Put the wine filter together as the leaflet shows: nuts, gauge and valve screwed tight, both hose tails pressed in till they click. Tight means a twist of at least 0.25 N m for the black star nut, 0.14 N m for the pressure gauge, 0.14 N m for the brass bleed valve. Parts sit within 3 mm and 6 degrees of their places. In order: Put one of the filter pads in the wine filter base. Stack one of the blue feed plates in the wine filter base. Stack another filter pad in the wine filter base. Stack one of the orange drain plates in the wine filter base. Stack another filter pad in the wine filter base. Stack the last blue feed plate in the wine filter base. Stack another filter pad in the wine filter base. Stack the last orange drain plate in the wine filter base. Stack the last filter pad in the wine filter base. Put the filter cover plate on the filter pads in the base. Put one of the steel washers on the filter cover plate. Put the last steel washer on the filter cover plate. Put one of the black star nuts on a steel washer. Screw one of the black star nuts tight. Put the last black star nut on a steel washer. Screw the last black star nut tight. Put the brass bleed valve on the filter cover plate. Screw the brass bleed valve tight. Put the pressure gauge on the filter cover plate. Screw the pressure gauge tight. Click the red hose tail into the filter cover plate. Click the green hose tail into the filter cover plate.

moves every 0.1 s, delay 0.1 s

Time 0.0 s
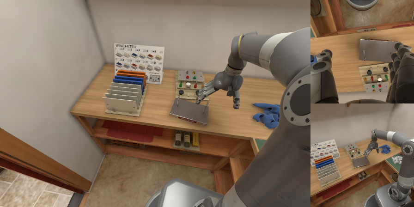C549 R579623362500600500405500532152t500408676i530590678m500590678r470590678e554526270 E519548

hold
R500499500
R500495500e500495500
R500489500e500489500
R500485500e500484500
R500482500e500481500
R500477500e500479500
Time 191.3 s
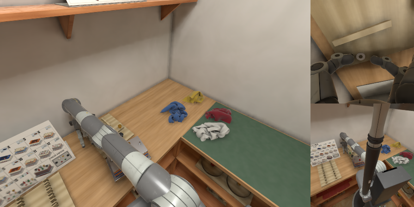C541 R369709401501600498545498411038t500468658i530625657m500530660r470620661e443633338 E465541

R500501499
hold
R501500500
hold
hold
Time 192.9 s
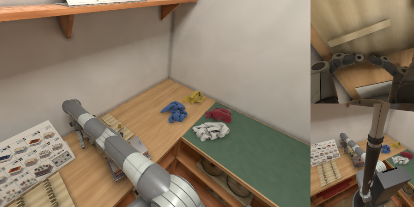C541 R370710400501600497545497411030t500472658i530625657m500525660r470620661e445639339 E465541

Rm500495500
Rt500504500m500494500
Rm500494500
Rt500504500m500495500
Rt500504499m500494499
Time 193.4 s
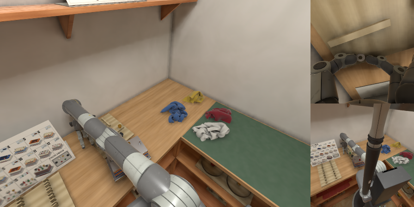C541 R370710400501600497545497411018t500476659i530625657m500518660r470620661e445639339 E465541

Rt500504499m500494499
Rt500500499m500498499
Rt500502498i500496503m500496497r500503498
Rt500503498i500493506m500495497r500498501
Rt500504498i500493506m500494497r500495504
Ri500492506r500492506
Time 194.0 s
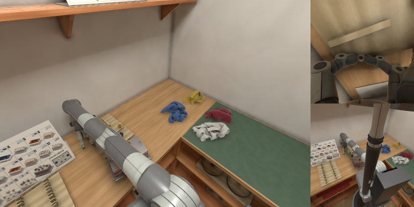C541 R370710400501600497545497411014t500477658i530621659m500515660r470620661e445639339 E465541

Ri500492506r500492506
Ri500492506r500492505
Ri500492505r500493504
Ri500492505r500494504
R499498500i500492505r500493504
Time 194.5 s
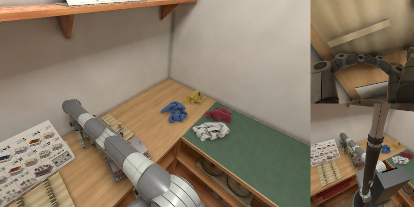C541 R370710400501600497545497411014t500477658i530613667m500515660r470608669e445639339 E465541

R499496501i500492505
R499493501i500492505
R499490500i500493504r500497501
R499488499
R499491500500500500500
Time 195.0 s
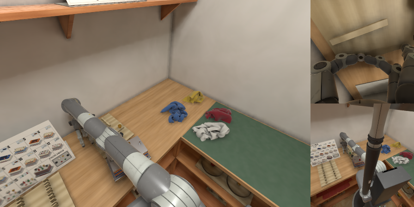C541 R369707400501600497545497411014t500477658i530603673m500515660r470601673e445638340 E465541

R500496500
hold
hold
hold
R499495501
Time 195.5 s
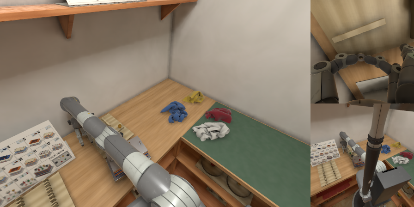C541 R369705400501600497545497411014t500477658i530601673m500515660r470599674e445637340 E465541

R498490502e489466495
R499489500
R502490496e486445485
R506493496
R508487495501500500500
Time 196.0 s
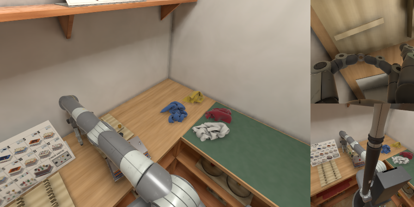C541 R369701399502600496545496411014t500477658i530601674m500515660r470599674e441624337 E465541

R510484494
R512481492
R512481491
R507488493
hold
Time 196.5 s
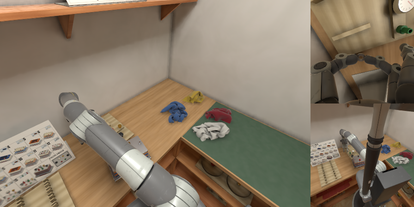C541 R374692396501600498545497411014t500477658i530601674m500515660r470599674e438598328 E465541

R500501500
hold
hold
hold
hold
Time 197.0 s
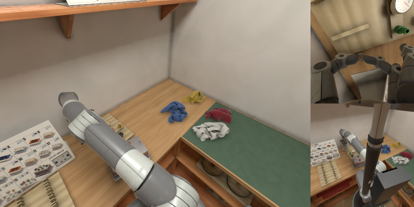C541 R375692395502600497545497411014t500477658i530601674m500515660r470599674e438597327 E465541

R500501500
hold
R500500501
hold
hold
R507493510501512508500
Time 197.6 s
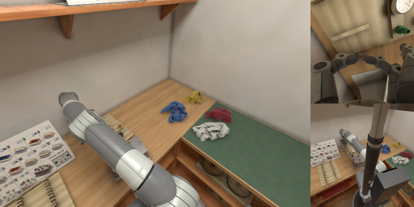C541 R375692395502600497545497411014t500477658i530601674m500515660r470599674e438597327 E465541

R514487521502524516500
R523483523501528519500
R527484519500529519500
R530485513499530518500
R534486505498530517500
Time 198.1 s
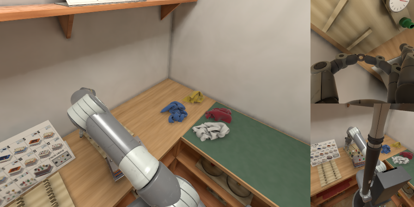C541 R384685405472596505499505400014t500477658i530601674m500515660r470599674e447578325 E465541

R537488498497530517500
R539491489496530516500
R540494481494531515500
R540496477494530512500
R539497478495528509500e536470492
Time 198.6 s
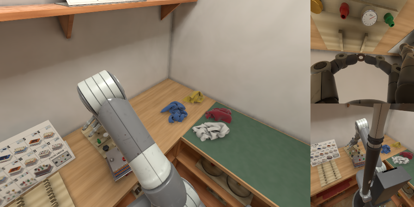C541 R404680401452585522443489419014t500477658i530601674m500515660r470599674e465554321 E465541

R540497479496528507500e534473491
R545496481496529504500e523477481
R549496483495530501500e513481474
R550496487495529499500e512484476
R550496490495528497500e516486482
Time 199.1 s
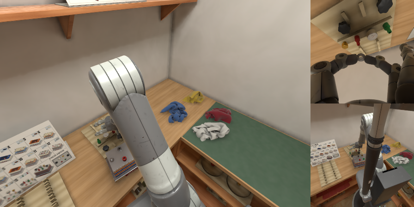C541 R430678391462583541410477463014t500477658i530601674m500515660r470599674e480541312 E465541

R550496492494526496500
R547496491493525495500
R541495491493522495500
R535495490492520496500
R534494487490521497500
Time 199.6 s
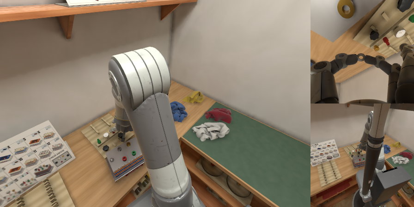C541 R456675385488590542402482510014t500477658i530601674m500515660r470599674e493534306 E465541

R536492481487524498500
R535488475483527499500
R529484469479529502500
R519485469479527504500
R508493477483520505500
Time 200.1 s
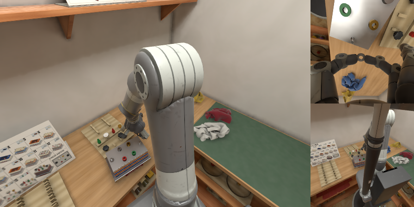C541 R475670369503599514420494559014t500477658i530601674m500515660r470599674e506530301 E465541

R502500487489513504500
R500502496494506501500
hold
hold
hold
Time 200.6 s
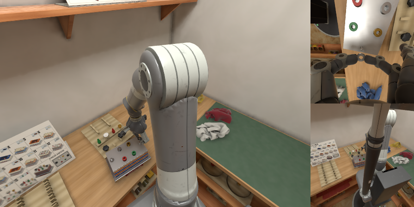C541 R476669363500600500430500572014t500477658i530601674m500515660r470599674e508530302 E465541

hold
R500510501
R499519501
R498520501
R499515500
R500510499
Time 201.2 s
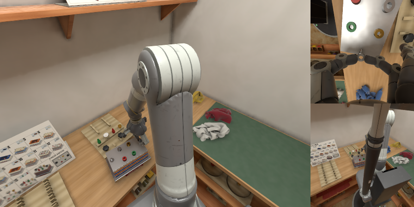C541 R476676364500600499430501572014t500477658i530601674m500515660r470599674e506532307 E465541

R500507500
R500505501
R500503500
R500503500
R500504500
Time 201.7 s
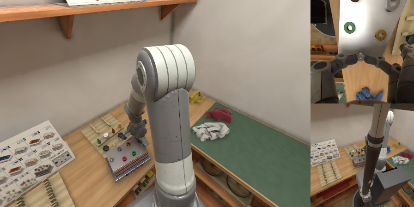C541 R475679364500600500430500572014t500477658i530601674m500515660r470599674e505533310 E465541

R500504500
R500505500
R500506500
R500506501
R500506500501500501500
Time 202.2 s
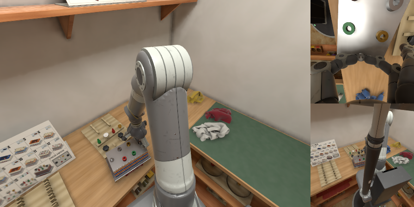C541 R475682364500600500430500572014t500477658i530601674m500515660r470599674e504534312 E465541

R500505500
R501503500500500500500
hold
hold
hold
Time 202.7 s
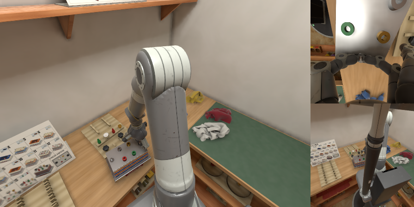C541 R476684364500600500430500572014t500477658i530601674m500515660r470599674e504534314 E465541

hold
Rt500502499m500497498
Rt500501500m500499500
Rt500498500m500502500
Rt500497500m500503500
Rt500495500i500502499m500506500r500502499
Rt500492500i500512493m500512500r500513493
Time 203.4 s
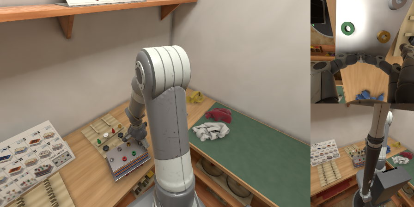C541 R476684364500600500430500572017t500476658i530601674m500516660r470599674e504534314 E465541

Rt500495500i500516490m500510500r500516490
Ri500516489r500516489
Ri500512490r500513490
Ri500508493r500509493
Rt500501500i500505495r500506495
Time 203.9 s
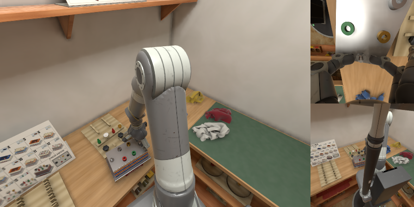C541 R476684364500600500430500572034t500470658i530619662m500527660r470618662e504534314 E465541

Ri500503498
R500497500i500502499
R500491500
R500491500
R500495500
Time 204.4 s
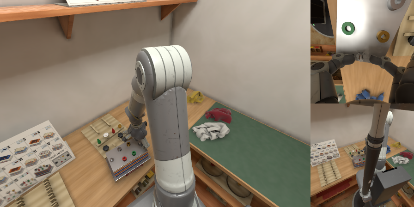C541 R476682364500600500430500572034t500471658i530625657m500527660r470624657e505534312 E465541

hold
hold
hold
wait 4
Rt500497502m500502502
Rt500488511m500516512
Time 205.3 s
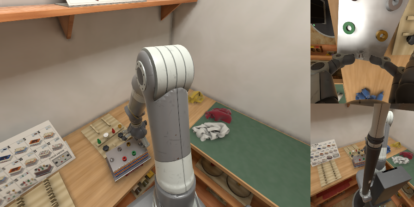C541 R476681364500600500430500572033t500471658i530625657m500528660r470624657e505533311 E465541

Rt500462520m500539519
Rt500447516m500548515
Rt500453507m500542506
Rt500465500
Rt500483497m500514498
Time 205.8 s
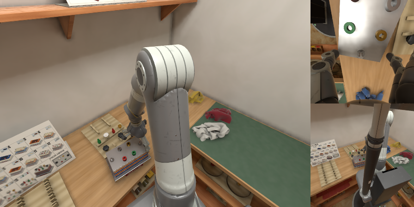C541 R476681364500600500430501572139t500419679i530625657m500581680r470624657e505533311 E465541

Rt500492498
R500498499
R498492501t500507499m500490500
R496479503500502500500t500512500m500488500
R488475510500503501500t500510499m500489499
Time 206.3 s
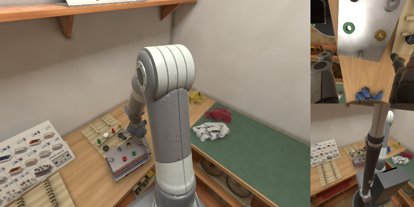C541 R475679364500600500430500572148t500412677i530625657m500584679r470624657e505533310 E465541

R475481520500504501500t500509498m500490499
R466492527499504500500t500508499m500489500
R462500530500504500500t500507500m500488500
R463504529501503501500t500507500m500488500
R464507528501503501500t500507500m500488500
